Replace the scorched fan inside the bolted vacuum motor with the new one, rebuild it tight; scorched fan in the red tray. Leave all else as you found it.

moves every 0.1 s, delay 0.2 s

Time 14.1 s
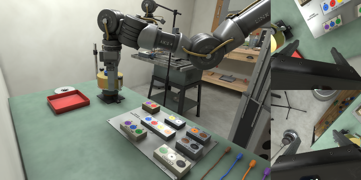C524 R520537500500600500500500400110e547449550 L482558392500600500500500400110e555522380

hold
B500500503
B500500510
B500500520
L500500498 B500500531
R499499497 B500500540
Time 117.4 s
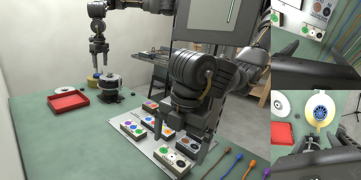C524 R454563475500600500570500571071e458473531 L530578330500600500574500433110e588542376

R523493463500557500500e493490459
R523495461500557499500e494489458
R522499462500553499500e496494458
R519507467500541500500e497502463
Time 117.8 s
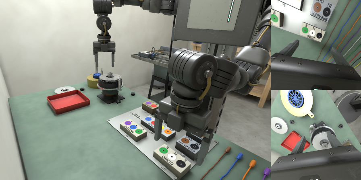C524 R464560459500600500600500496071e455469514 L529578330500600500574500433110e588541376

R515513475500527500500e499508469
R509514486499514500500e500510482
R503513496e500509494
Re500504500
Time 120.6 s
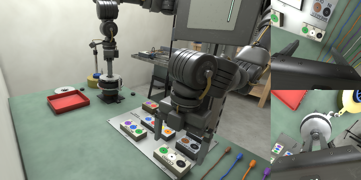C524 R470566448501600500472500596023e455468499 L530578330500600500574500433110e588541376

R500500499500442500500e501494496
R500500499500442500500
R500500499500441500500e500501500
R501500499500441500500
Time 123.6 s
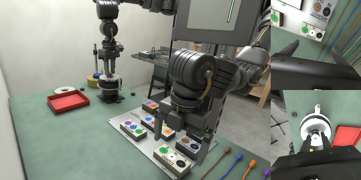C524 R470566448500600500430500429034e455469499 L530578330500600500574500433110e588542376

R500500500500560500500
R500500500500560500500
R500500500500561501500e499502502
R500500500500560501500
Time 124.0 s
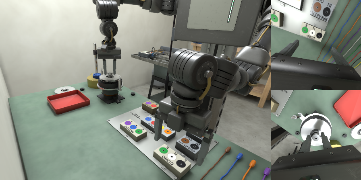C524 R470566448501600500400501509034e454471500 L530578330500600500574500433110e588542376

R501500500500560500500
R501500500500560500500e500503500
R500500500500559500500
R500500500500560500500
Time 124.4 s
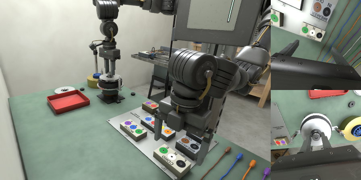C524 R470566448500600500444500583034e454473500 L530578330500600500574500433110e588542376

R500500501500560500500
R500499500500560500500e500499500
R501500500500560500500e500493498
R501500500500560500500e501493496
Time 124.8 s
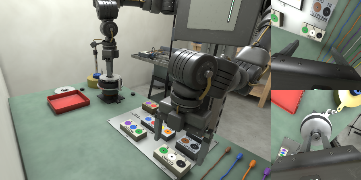C524 R470566448500600500528500596034e454474501 L530578330500600500574500433110e588542376

R501499500500559500500
R500499500500560500500
R500500500500561500500
R500500500500560500500e499503502
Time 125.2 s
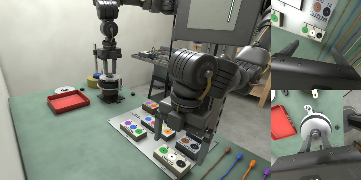C524 R471566448500600500592500540034e454473501 L530578330500600500574500433110e588542376

R500500500500557500500
R500500500500551500500
R500500500500537500500
R500500500500518500500
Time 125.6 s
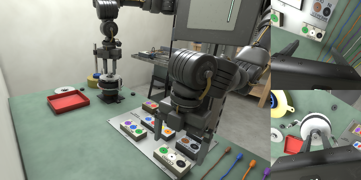C524 R470566448500600500591500458034e454475501 L530578330500600500574500433110e588542376

Re500497499
hold
hold
hold
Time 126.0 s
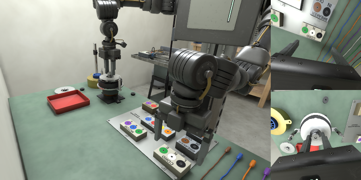C524 R470566448500600500577500437034e454475501 L529578330500600500574500433110e588541376

R500500500500499500466
hold
hold
hold
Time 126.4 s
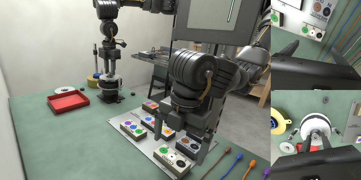C524 R470566448500600500578500438027e454475501 L530578330500600500574500433110e588541376

hold
hold
R501499500500491500500e500493499
R501499500500473500500e501489496
R501499500500457500500
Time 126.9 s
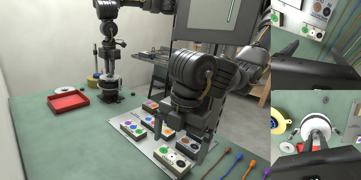C524 R470566448500600500581500441023e454474500 L529578330500600500574500433110e588542376

R501499500500446500500e500495500
R501499500500442500500
R501499500500440500500e501494497
R501499500500441500500
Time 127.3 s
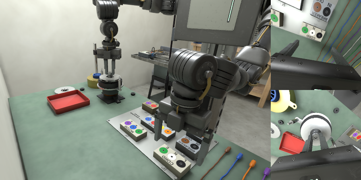C524 R470566448500600500599500511023e454471500 L529578330500600500574500433110e588542376

R501499500500440500500
R500499500500440500500
R500499500500440500500
R500499500500440500500
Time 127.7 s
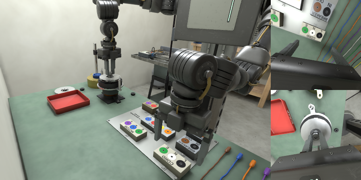C524 R470566448500600500556500583023e454470500 L529578330500600500574500433110e588542376

R500499500500440500500
R500499499500440500500e501494497
R500499499500439500500
R500499499500440500500
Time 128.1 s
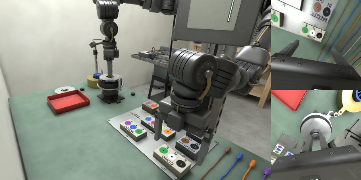C524 R470566448500600500472500596023e455469499 L530578330500600500574500433110e588542376

R500499499500441500500e501494496
R500499499500440500500
R500499499500440500500
R500499499500439501500
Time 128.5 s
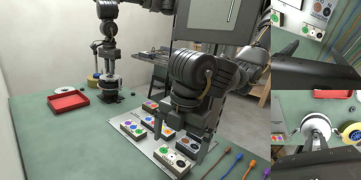C524 R470566448501600500408501540023e455466499 L529578330500600500574500433110e588541376

R501499499500440501500
R501499499500440500500
R501499499500440500500e500503500
R501499499500439500500
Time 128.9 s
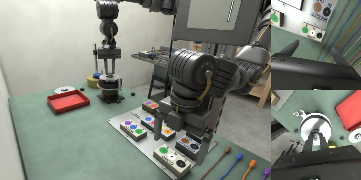C524 R470566448500600500411500455023e455466498 L529578330500600500574500433110e588541376

R501499499500440500500
R501499499500443500500
R501499499500449500500
R501499499500463500500
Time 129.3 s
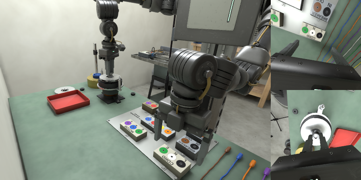C524 R470566448500600500476500403023e455466498 L529578330500600500574500433110e588542376

R502499499500482500500
hold
hold
R502499499500500500511
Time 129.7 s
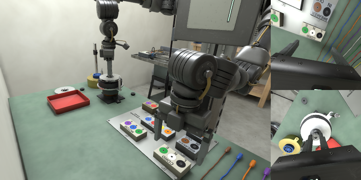C524 R470566448500600500510500401023e455466498 L529578330500600500574500433110e588542376

hold
hold
hold
R500500501500504500500
R499501501500519500500
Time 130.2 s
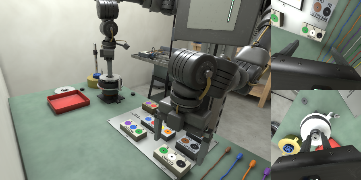C524 R470566448500600500511500401034e455466498 L530578330500600500574500433110e588542376

R499501501500536500500
R500500500500550500500
R501499500500557500500e499502503
R501499500500559500500
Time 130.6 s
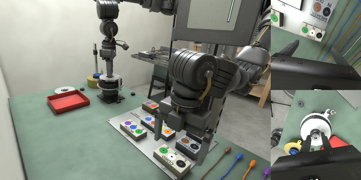C524 R470566448500600500475500403034e455467498 L529578330500600500574500433110e588542376

R500500500500560500500
R500501500500560500500e499504503
R500500500500561500500
R500499500500560500500
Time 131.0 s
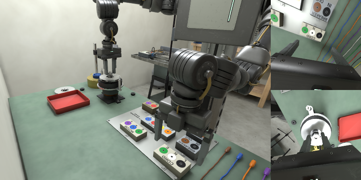C524 R470566448500600500410501457034e454469499 L530578330500600500574500433110e588541376

R501500500500559500500e500503501
R501500500500560501500
R500500500500560500500
R500500500500560500500
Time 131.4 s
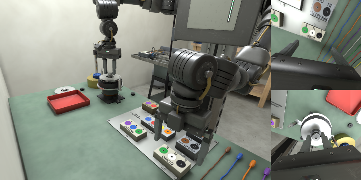C524 R470566448500600500409500542034e454470500 L530578330500600500574500433110e588542376

R500500500500560500500e500503500
R500500500500561500500
R500499500500560500500
R500500500500560500500e500502500
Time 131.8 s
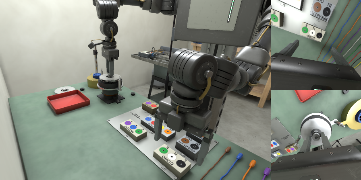C524 R470566448500600500474500597034e454472501 L529578330500600500574500433110e588542376

R501500500500560500500
R501500500500560500500
R500500500500560500500e500497499
R500500500500560500500e500492498
